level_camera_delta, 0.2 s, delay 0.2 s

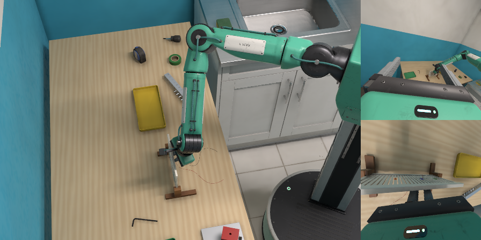R -44 1564 1020, -28 91 31, -41 -40 82, 14. L 488 1031 509, -97 7 24, 23 -7 97, 110. Camera 1655, -1 79 61, 100 2 0

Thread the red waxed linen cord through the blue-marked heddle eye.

R505474499486510498506 L499500500500500500500
